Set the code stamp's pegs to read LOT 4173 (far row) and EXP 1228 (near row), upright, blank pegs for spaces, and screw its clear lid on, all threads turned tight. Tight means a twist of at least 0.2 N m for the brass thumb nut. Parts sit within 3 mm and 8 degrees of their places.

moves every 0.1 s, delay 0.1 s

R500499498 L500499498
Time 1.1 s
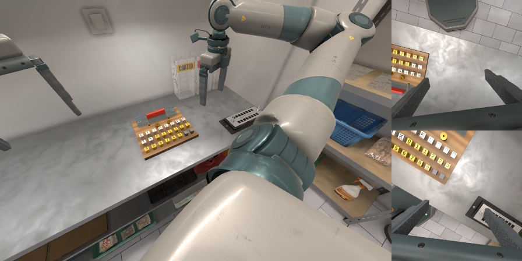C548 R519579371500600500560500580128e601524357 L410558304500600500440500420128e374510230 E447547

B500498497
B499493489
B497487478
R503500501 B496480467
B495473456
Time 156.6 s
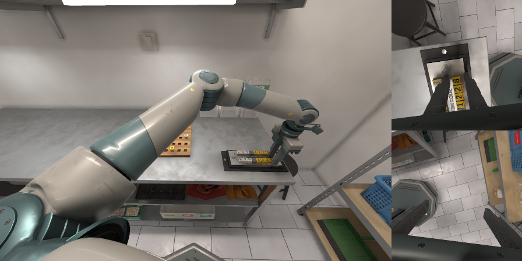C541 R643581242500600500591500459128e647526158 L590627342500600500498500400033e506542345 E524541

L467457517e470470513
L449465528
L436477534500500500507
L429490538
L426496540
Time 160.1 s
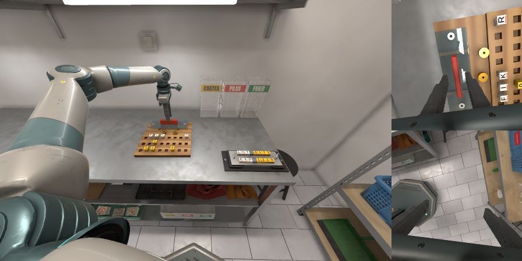C541 R643581242500600500591500459128e648526158 L459622416500600500500500400040e402541353 E524541

L500516499
hold
hold
L499500499500500500460
hold
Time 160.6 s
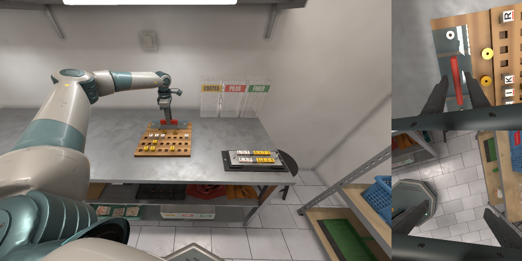C541 R643581242500600500591500459128e647526158 L459628416500600500500500400028e403544353 E524541

hold
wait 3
L500488499
L502475498
L512458493
L525450484
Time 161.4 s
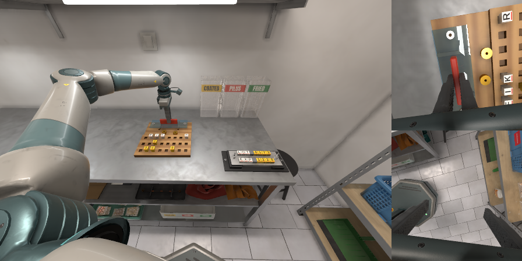C541 R643581242500600500591500459128e648526157 L459624415500600500500500400013e402542353 E524541

L541456475e516475503
L554468467
L561483463
L564492461
L565496460
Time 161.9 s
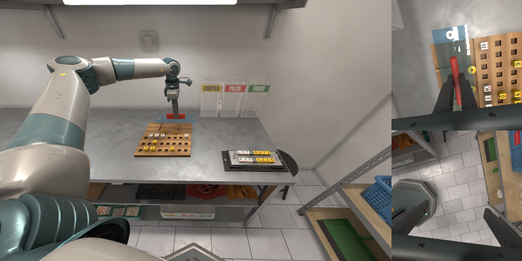C541 R643581242500600500591500459128e648526158 L475611406500600500500500400013e408535354 E524541

L566498459500501500500e540491511
L566498459e545491511
L566498459e548491510
L566499459e550493509
L565499459e552493507
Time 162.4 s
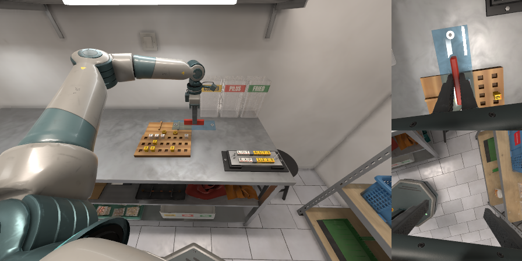C541 R643581242500600500591500459128e647526158 L505610389499600501499501400013e428531359 E524541

L565499460e555494505
L565499460e558495503
L566498460500501499500e560496501
L565498460e562498499
L565499459e563499496
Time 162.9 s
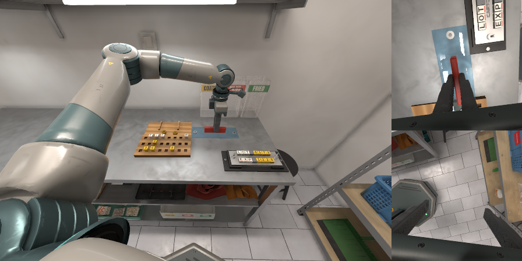C541 R643581242500600500591500459128e647526158 L529610374499600500499500400013e446528360 E524541

L565499459e565499492
L565499459e566500489
L565499460e565502486
L563502461e565503483
L558506464
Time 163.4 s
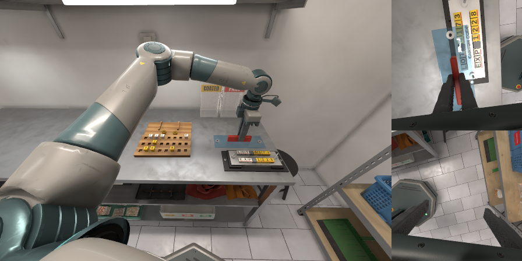C541 R643581242500600500591500459128e647526158 L559610357499600500498500400013e477528356 E524541

L543511473
L526514483
L511511492
L503506496
hold
